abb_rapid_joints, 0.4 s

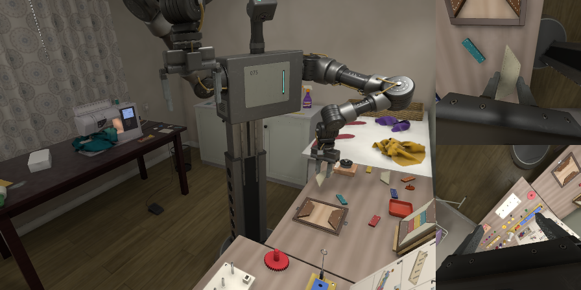R joints -25 147 32 91 -80 49 125, 482 -413 548, 0 0 -100, 0 100 0, 110. L joints 79 21 -123 137 -71 -33 -47, 284 192 89, 0 0 -100, -94 -35 0, 36. Torso joints 862. Base. Camera 1072 -565 680, -87 30 -38, 35 93 -8
T_ROB_R: MoveAbsJ [-25.2,146.7,32.0,91.4,-79.8,48.9,125.0], vmax, fine, tool0;
T_ROB_R: g_MoveTo 110.0;
T_ROB_L: MoveAbsJ [79.1,21.3,-122.5,136.5,-70.6,-33.0,-46.9], vmax, fine, tool0;
T_ROB_L: g_MoveTo 36.2;
Set_torso [862.5];
Set_base [0.0,0.0,0.0];

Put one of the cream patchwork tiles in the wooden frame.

T_ROB_R: MoveAbsJ [-25.1,146.8,31.9,91.2,-79.9,49.1,124.8], vmax, fine, tool0;
T_ROB_L: MoveAbsJ [81.1,16.7,-118.6,127.4,-69.5,-25.1,-70.2], vmax, fine, tool0;
T_ROB_L: g_MoveTo 35.2;
Set_torso [861.6];
Set_base [-0.1,0.0,0.0];
